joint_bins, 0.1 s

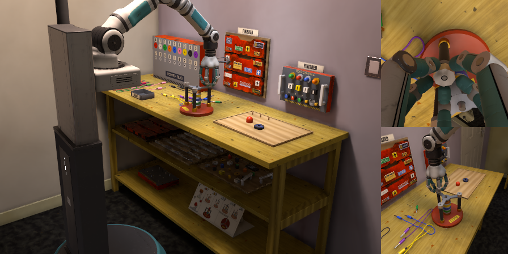R joints -11 51 78 0 51 -168, 687 128 157, 0 0 -100, -100 1 0, 30, tips 0 -22 147, 22 -7 147, 14 19 147, -13 18 147, -22 -7 147. Torso joints 837. Base. Camera -574 -1649 704, 51 79 -35, 84 -54 1

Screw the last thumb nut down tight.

128 128 128 128 128 146 32 128 129 128 127 129 128 127 127 128 129 127 128 129 128 128 128 128 128 128
